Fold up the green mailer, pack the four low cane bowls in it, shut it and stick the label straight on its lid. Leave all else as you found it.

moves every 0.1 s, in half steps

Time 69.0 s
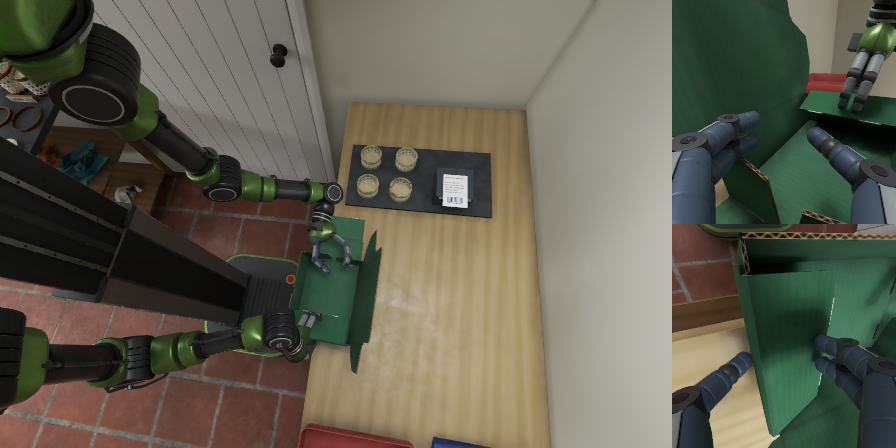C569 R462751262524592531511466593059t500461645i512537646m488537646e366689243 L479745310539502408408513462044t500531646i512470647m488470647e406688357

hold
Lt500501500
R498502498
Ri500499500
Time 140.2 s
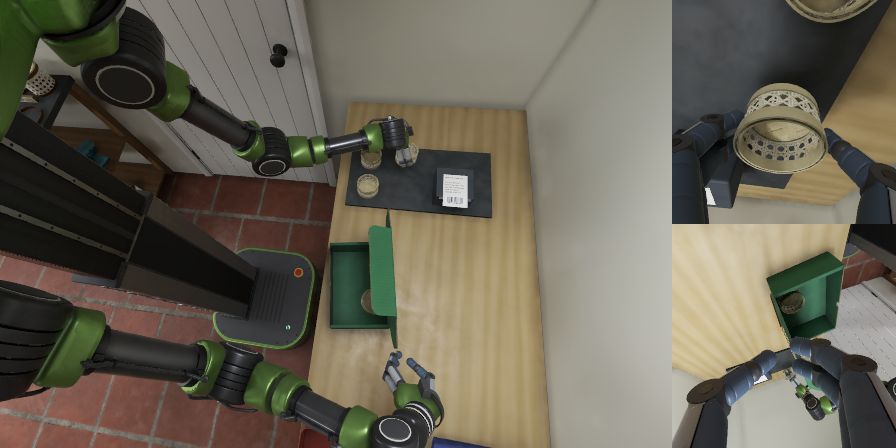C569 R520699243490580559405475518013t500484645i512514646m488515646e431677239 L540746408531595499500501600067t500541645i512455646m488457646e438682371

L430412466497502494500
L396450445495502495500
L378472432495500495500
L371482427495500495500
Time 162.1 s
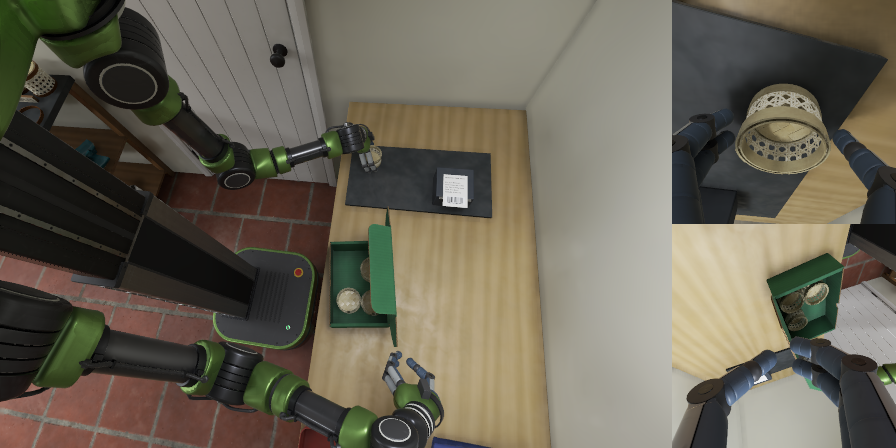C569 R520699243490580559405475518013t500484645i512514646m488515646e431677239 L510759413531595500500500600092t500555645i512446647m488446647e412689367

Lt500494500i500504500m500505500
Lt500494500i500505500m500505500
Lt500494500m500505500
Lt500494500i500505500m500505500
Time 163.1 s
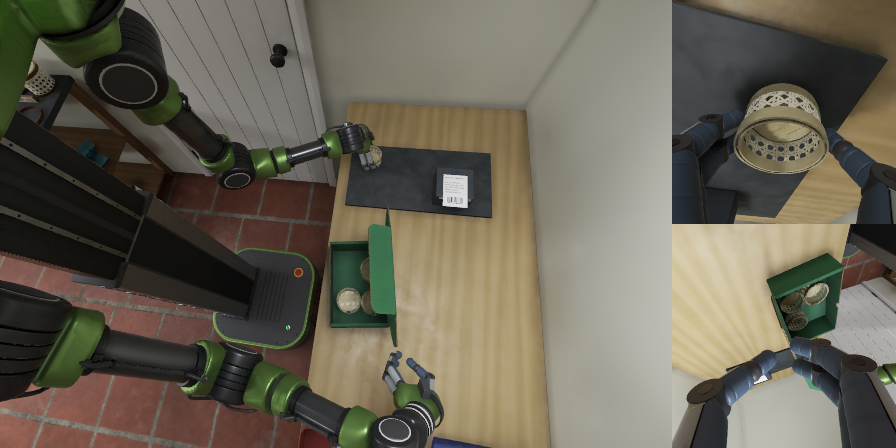C569 R520699243490580559405475518013t500484645i512514646m488515646e431677239 L510759413531595500500500600070t500542645i512454646m488457647e412689367

Lt500489499i500507500m500506499
Lt500487498i500509500m500509499
L496478499t500489499i500509500
L492442499t500488499i500511500m500510500
L488404500500500498500t500489499
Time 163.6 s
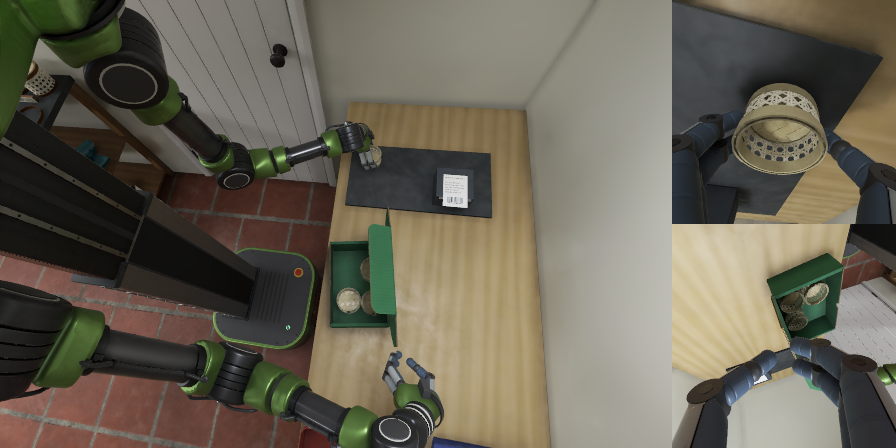C569 R520699243490580559405475518013t500484645i512514646m488515646e431677239 L509756413531595500500500600068t500540645i512455646m488457646e412689366

L484378501497500496500
L480382479495500495500
L476408439495500495500
L472440401495500495500
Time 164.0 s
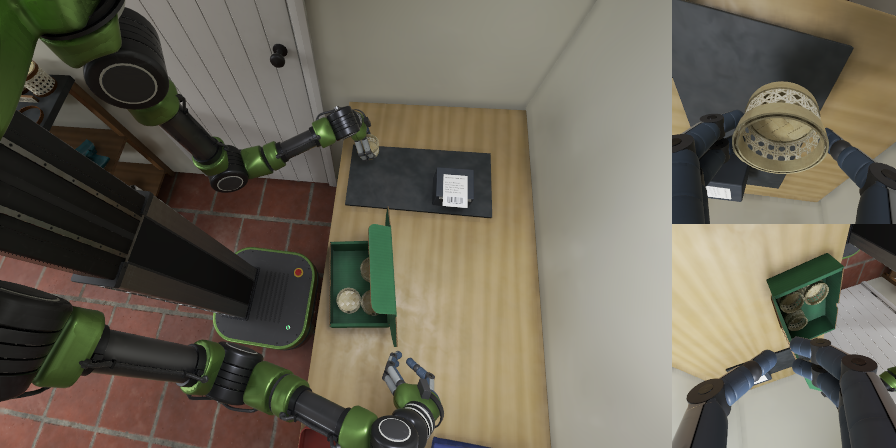C569 R520699243490580559405475518013t500484645i512514646m488515646e431677239 L507737410533594498500502600067t500540645i512455646m488458647e406689364

L471462377495500495500
L465476368495500495500
L460488364495500495500
L456496363495500495500
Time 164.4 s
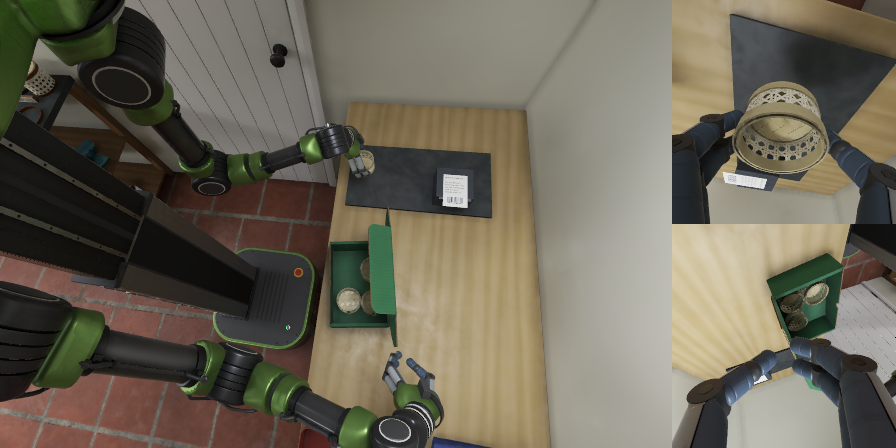C569 R520699242490580559405475518013t500484645i512514646m488515646e431677239 L501732388536593497500504600067t500540645i512455646m488458647e396689362

L454502363495502493500
L452504364493502493500
L451504366493502493500
L453504366493500495500
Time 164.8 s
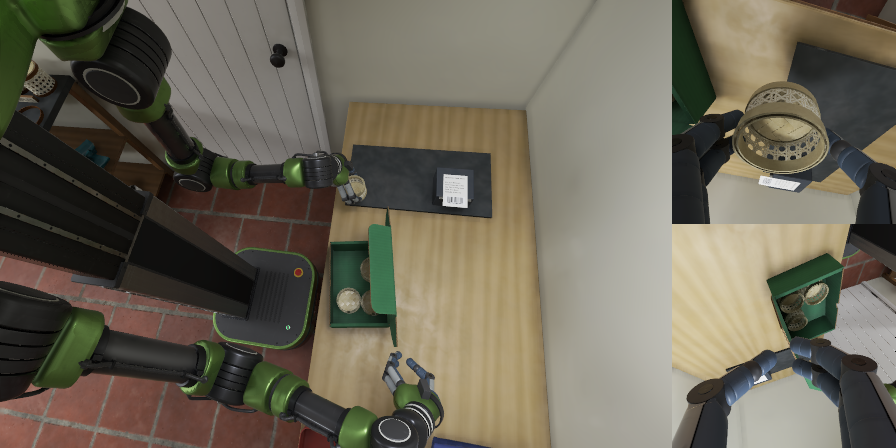C569 R520699243490580559405475518013t500484645i512514646m488515646e431677239 L494732366540592494500506600067t500540645i512455646m488458647e386688366

L452504364493500495500
L456504363493500495500
L460504363493500495500
L470506361495502495500
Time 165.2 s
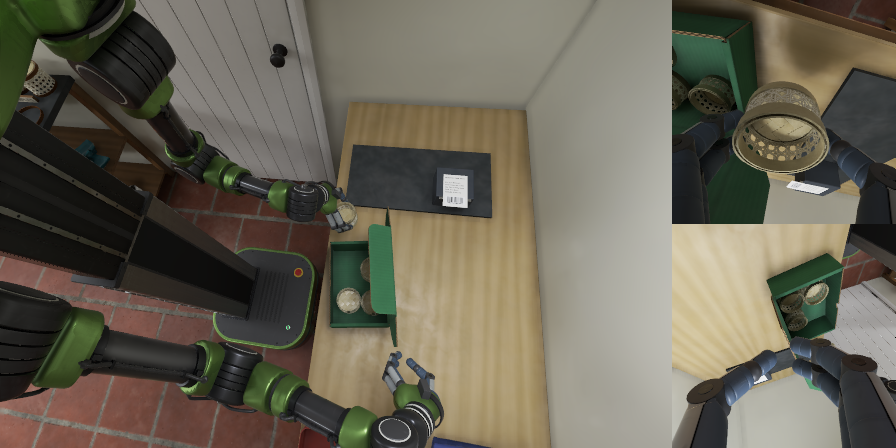C569 R520699243490580559405475518013t500484645i512514646m488515646e431677239 L486733343543590492500509600067t500540645i512455646m488458647e387688372

L486506358495502495500
L500508356495502495500
L508506355493500495500
L507506379
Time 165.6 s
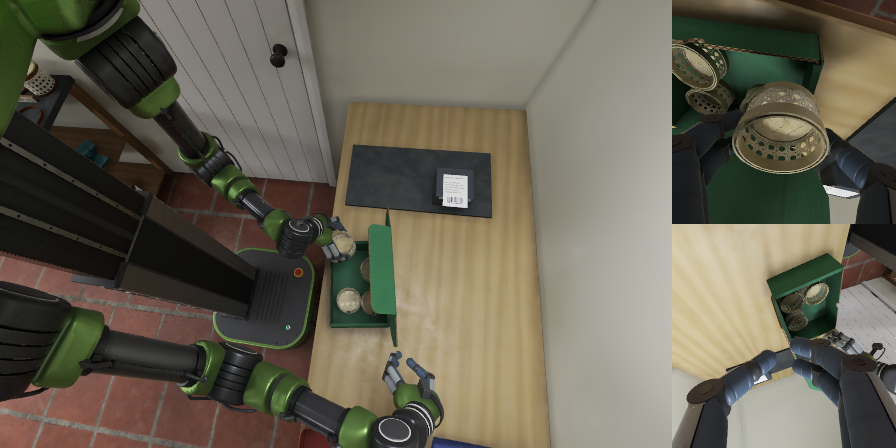C569 R520699243490580559405475518013t500484645i512514646m488515646e431677239 L485734323545589490501511599067t500540645i512455646m488458647e397689368

L502502425495500497500
hold
hold
hold
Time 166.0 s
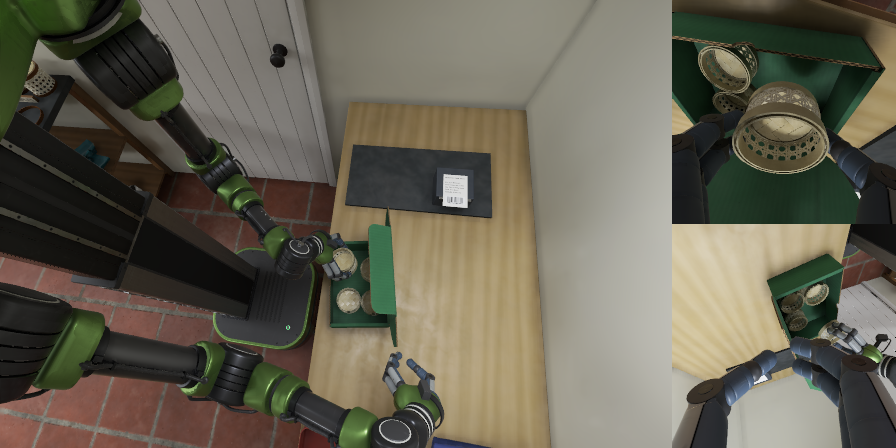C569 R520699242490580559405475518013t500484645i512514646m488515646e431677239 L485734310547587489501513599067t500540645i512455646m488458647e402689364

hold
hold
hold
L500500502
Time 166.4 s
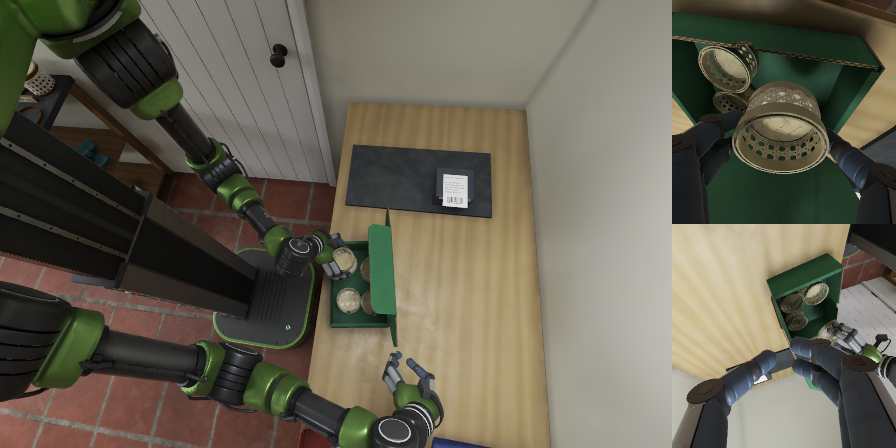C569 R520699242490580559405475518013t500484645i512514646m488515646e431677239 L485734310547587488501513599067t500540645i512455646m488458647e402689364

L500500502
hold
hold
L498532500506500509500
L500564500513500518500
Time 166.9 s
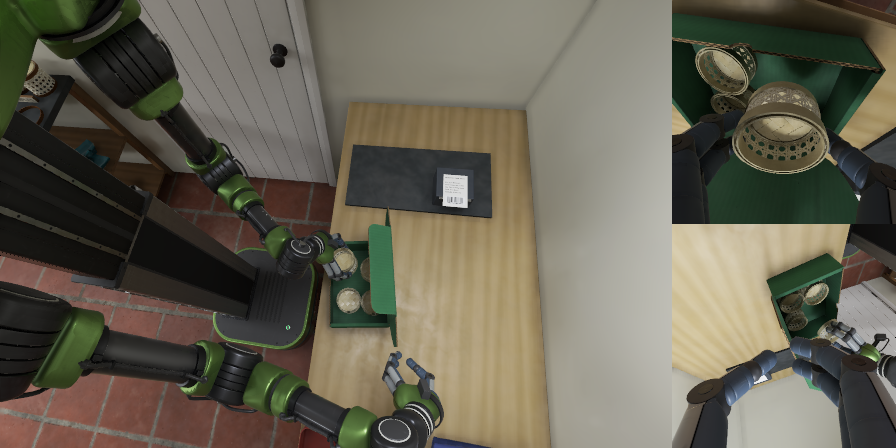C569 R520699242490580559405475518013t500484645i512514646m488515646e431677239 L486737311545589489501512599067t500540645i512455646m488458647e402689364

L500590498518500524500
L502596498518500524500
L504590499515500520500
L506580501510500515500
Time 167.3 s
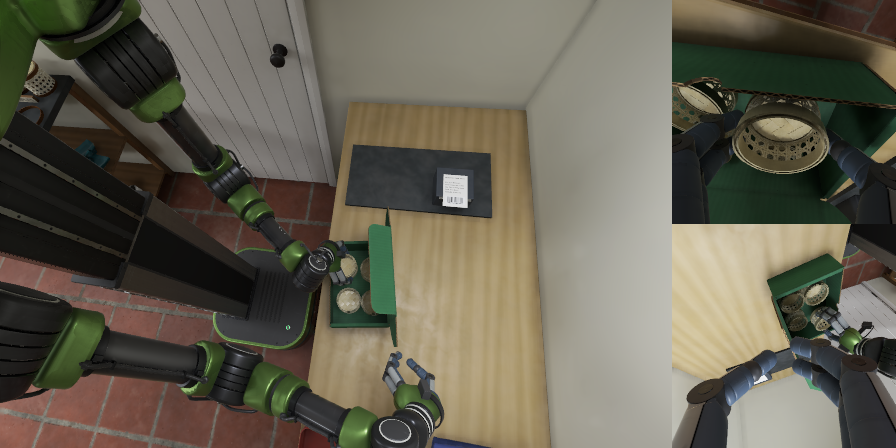C569 R520699242490580559405475518013t500484645i512514646m488515646e431677239 L486751310534594498500502600067t500540645i512455646m488458647e408689357

L509564503
L509548503
L506528501
L502514502
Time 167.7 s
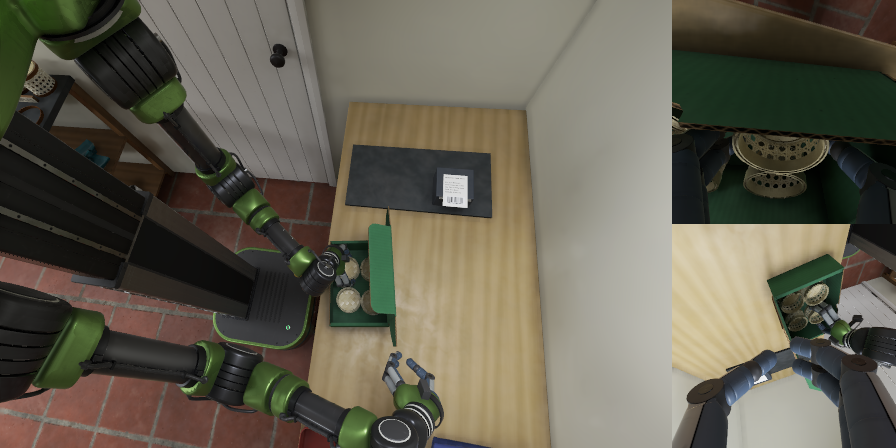C569 R520699242490580559405475518013t500484645i512514646m488515646e431677239 L488761310531595500500500600067t500540645i512455646m488458647e412688354

hold
hold
hold
R492514513499498496500 Lt500491499i500508499m500506499
R486526527499496492500 L498492502t500497500i500503500m500502500
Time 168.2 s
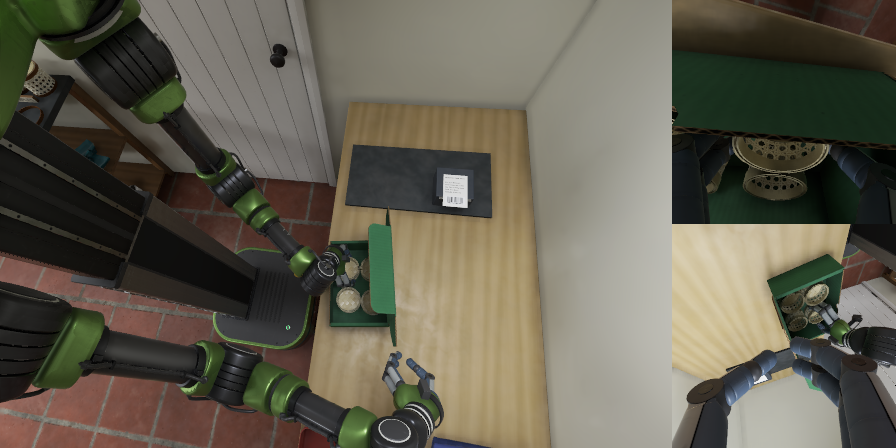C569 R520700243491580559405476518013t500484645i512514646m488515646e430677239 L488761310531595500500500600067t500541645i512455646m488458647e412688354

R486526527499496492500 L494456503499500494500t500501500i500499500m500499500
R491516518499498494500 L491414506496500488500t500502500i500498500m500498500
R495504507 L488384512487500480500t500503500i500497500m500497500
L490378524478504473500t500504500i500496500m500496500
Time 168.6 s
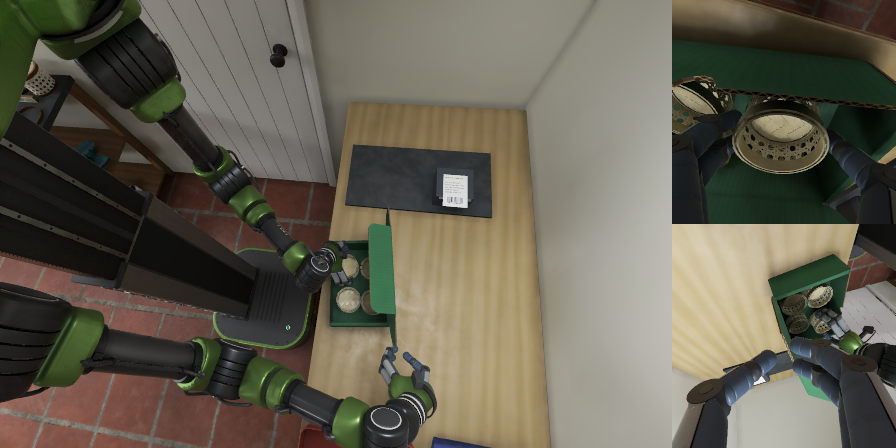C569 R519703246493581558404479516013t500484645i512514646m488515646e427679241 L487750311536593498500502600071t500543645i512453646m488456647e408689357

L493388548476522477500t500508500i500494500m500494500
L498400567481544485500i500498500m500496500
L503408581487560494500
L505410584491566495500i500502500
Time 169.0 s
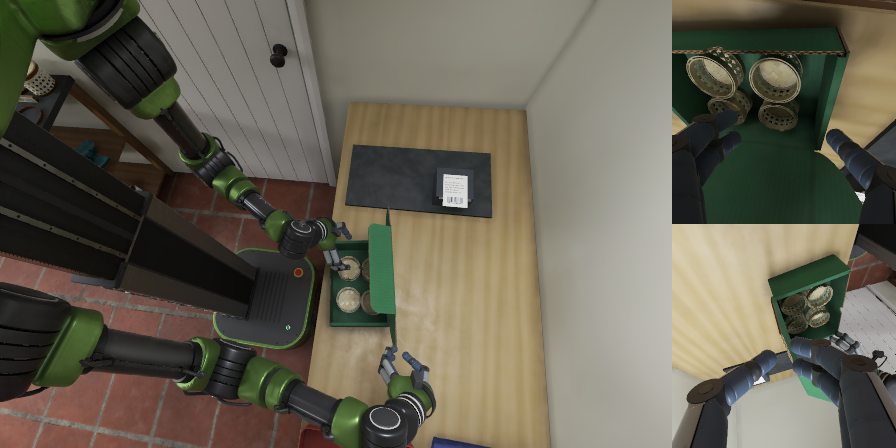C569 R519703246493581558403480516013t500484645i512514646m488515646e427679241 L487733319541588479520514597083t500550645i512449646m488451647e394689370

L505412586493566495500
L509414584493566495500
L526424577493568495500
L549434567491568495500
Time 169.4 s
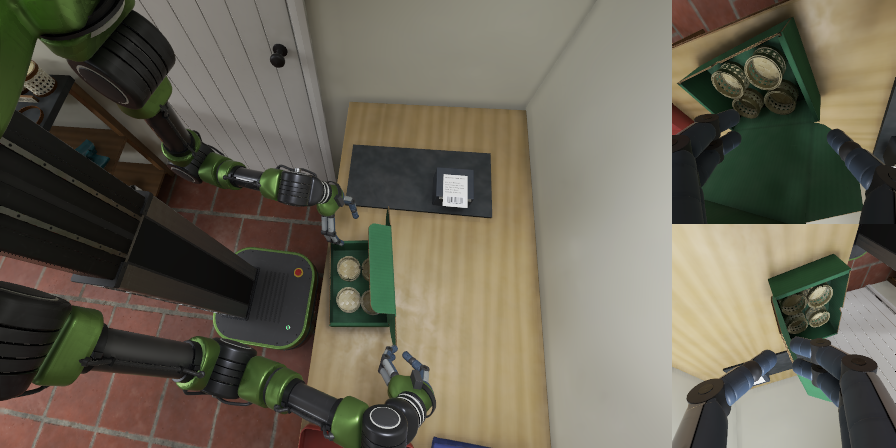C569 R519703246493581558403480516013t500484645i512514646m488515646e427679241 L488719332530586460555519581083t500551645i512450646m488451647e383687371

L574444559493568495500
L592452554493568495500
L601456553493568497500
L603458551491568497500
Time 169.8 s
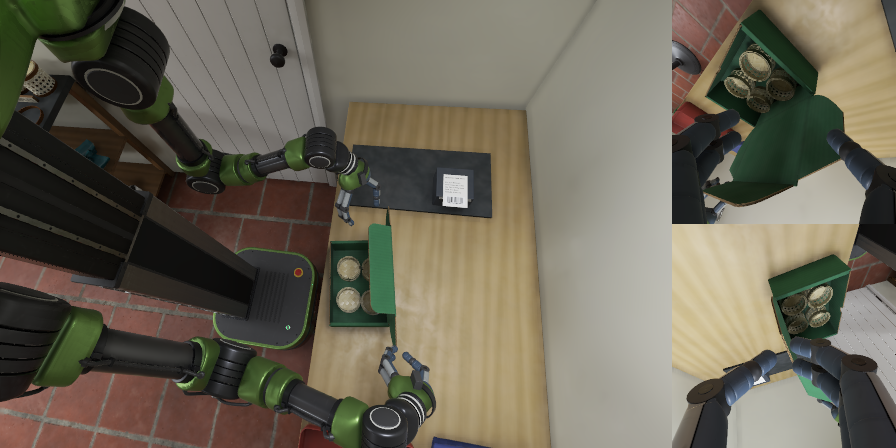C569 R519703246493581558404480516013t500484645i512514646m488515646e427679241 L502710341513584447582521553083t500551645i512450646m488451647e399689363

L601456551491568497500
L595458548491566495500
L566468534495548497500
L535482519
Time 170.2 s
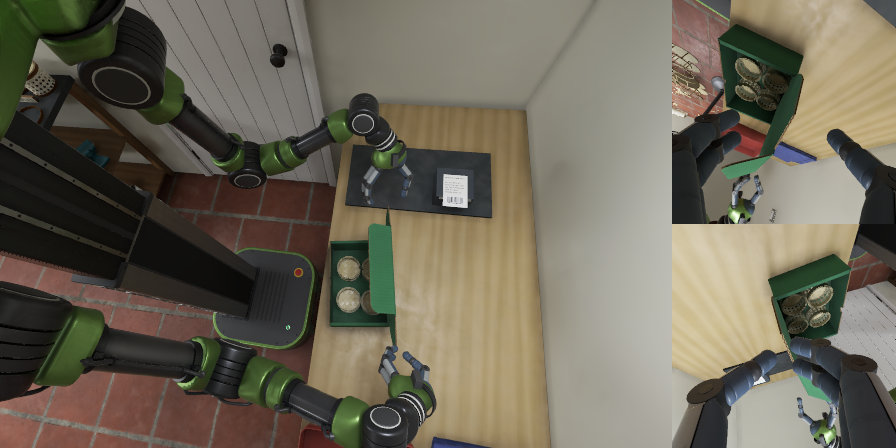C569 R519703246493581558404480516013t500484645i512514646m488515646e427679241 L518704348494581441596521519083t500551645i512450646m488451647e425687366

hold
hold
hold
hold
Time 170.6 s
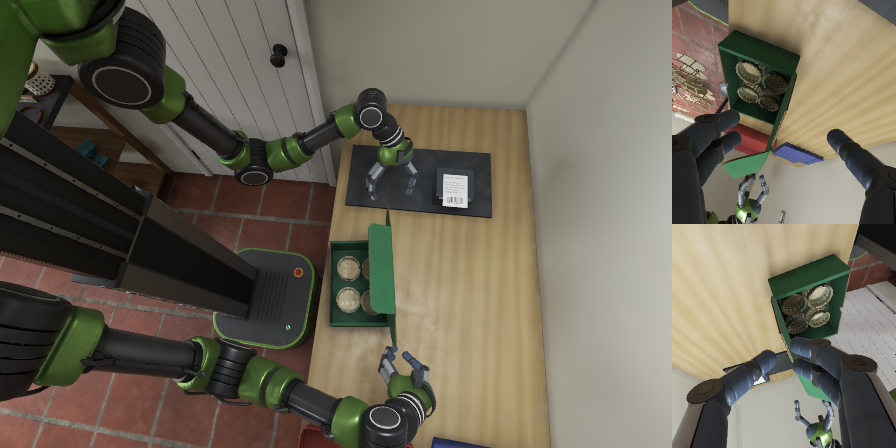C569 R519703246493581558403480516013t500484645i512514646m488515646e427679241 L519703349492581442597521515083t500551645i512450646m488451647e427686367

hold
R499508508t500495500i500505500m500505500 L499510492t500495500i500505500m500503499
R498516514i500506500 L498522486t500487500i500512500m500511499
R497524519 L497530480t500487500i500512500m500512500
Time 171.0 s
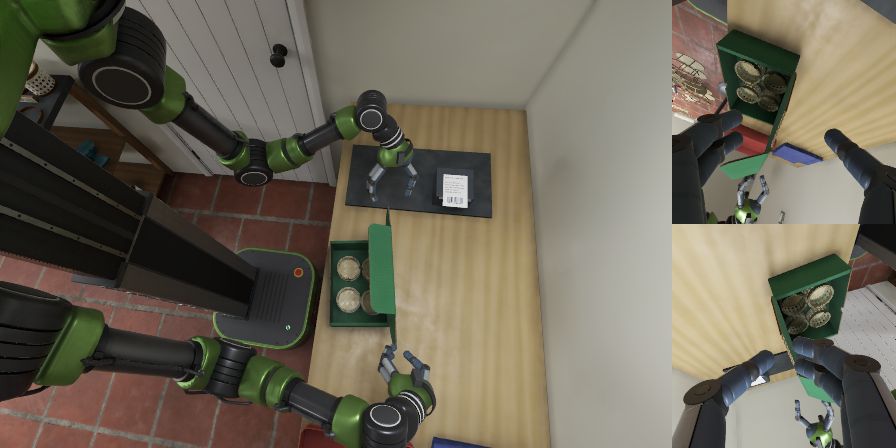C569 R519704247493581558404479516019t500481645i512517646m488518646e426679242 L520705348492581442597521516074t500546645i512455646m488455646e427686367

R497526521 L497534478t500488500i500512500m500512500
R499528520 L498534476t500488500i500512500m500512500
R497528521 L499534478t500488500i500512500m500512500
R499528520 L499534478t500488500i500512500m500512500
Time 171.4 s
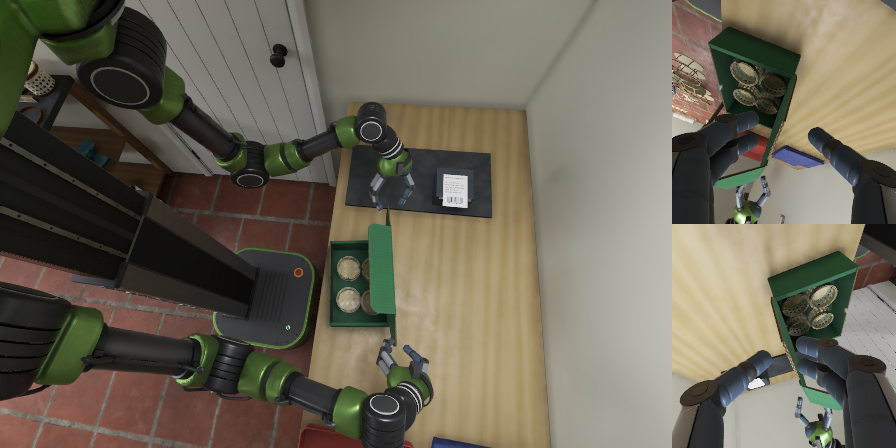C569 R519709250493581558404480516023t500479645i512520646m488520646e425680243 L519710344492581442597521515043t500530645i512470647m488470646e425687365

R497528521 L497534478t500496500i500504500m500504500
R497528521 L496534476t500496499i500503499m500503499
R495528521 L495530479t500497500i500503500m500503500
R495528521 L496522485i500504500m500504500
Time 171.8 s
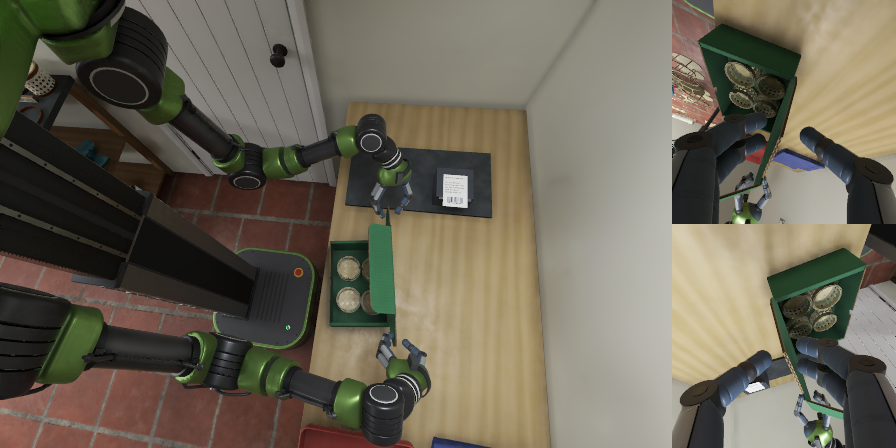C569 R519714254493581558404479516023t500479645i512520646m488520646e423681245 L519716341492581442596521516030t500523645i512476646m488476646e423687365

R495526519 Li500504501
R496518513 Lt500498500i500501500m500501500
Lt500494498i500504499m500504499
R498502502 Lt500499500i500502500m500501500
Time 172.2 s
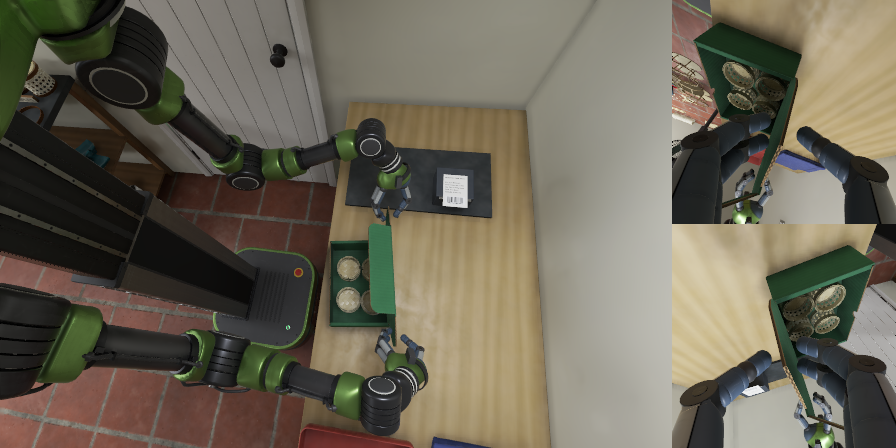C569 R518718256493581558404479516023t500479645i512520646m488520646e422682246 L519718340492581442597521516024t500520645i512480646m488479646e422687364

Lt500496499i500505499m500504499
Lt500503501i500499500m500500501
hold
Lt500503501i500498501
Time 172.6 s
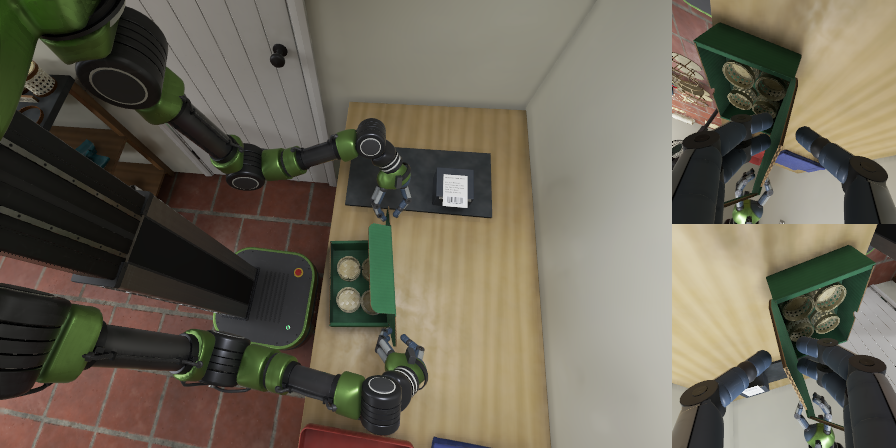C569 R519718256493581558404480516023t500479645i512520646m488520646e422682246 L519718340492581442597521516024t500521645i512480646m488480647e422687364

hold
L498498498
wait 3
Rt500504500i500496500m500496500 L496498501t500496500i500505500m500505500
Lt500495500i500506500
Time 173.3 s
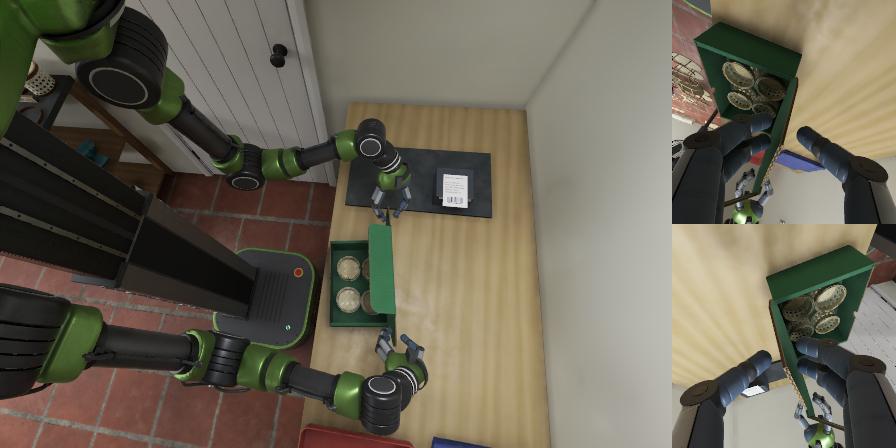C569 R519718256493581558404480516022t500480645i512519646m488519646e422682246 L519718339492581442597521516022t500520645i512481647m488481647e422687364

Rt500504500i500495500m500495500 Lt500495500i500506500m500505500
Rt500504500i500495500m500495500 L498498500t500495500i500506500m500506500
Rt500504500i500495500m500495500 Lt500495500i500506500m500505500
Rt500504500i500495500m500495500 Lt500495500i500506500m500506500
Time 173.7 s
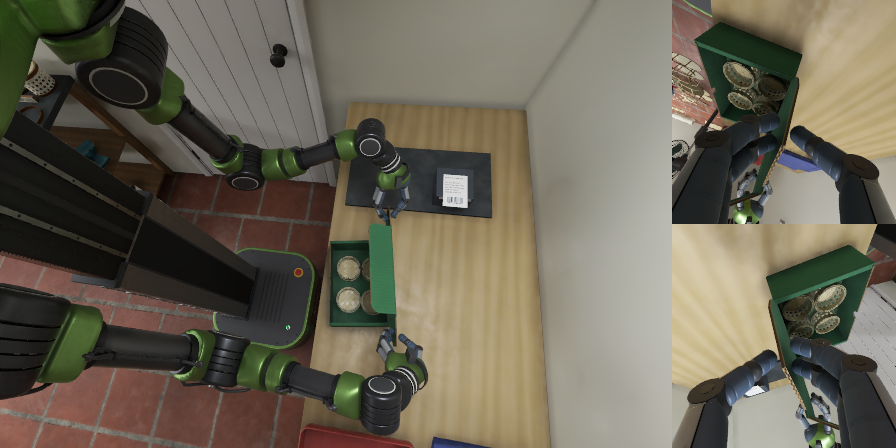C569 R519718256493581558404480516011t500485645i512514646m488513647e422682246 L519718339492581442597521516009t500514645i512488647m488487647e422687364

Rt500505500i500495500m500495500 Lt500495500i500506500m500506500
R498498500t500504500i500495500m500495500 Lt500495500i500506500m500506500
Rt500505500i500495500m500499500 Lt500499499i500502499m500502499
Rt500499500i500495500 Lt500490495i500507496m500510495
